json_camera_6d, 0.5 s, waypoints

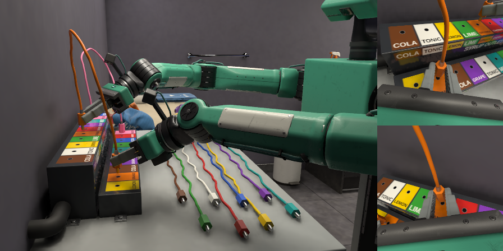R -267 -23 839, -70 59 -41, -62 -20 76, 19. L -152 73 717, -84 39 38, 31 -23 92, 19. Base. Camera 335, 0 -97 -23
{"right": {"position": [-0.267, -0.023, 0.839], "rotation": [-0.367, -0.786, -0.498, -0.615, -0.196, 0.764], "gripper": 0.019}, "left": {"position": [-0.152, 0.073, 0.717], "rotation": [-0.447, -0.892, -0.067, 0.313, -0.226, 0.923], "gripper": 0.019}, "base": [0.000, 0.000, 0.000]}

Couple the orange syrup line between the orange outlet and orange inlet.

{"right": {"position": [-0.267, -0.002, 0.844], "rotation": [-0.367, -0.786, -0.498, -0.615, -0.196, 0.764], "gripper": 0.000}, "left": {"position": [-0.151, 0.094, 0.723], "rotation": [-0.448, -0.892, -0.066, 0.313, -0.226, 0.923], "gripper": 0.000}, "base": [0.000, 0.000, 0.000]}
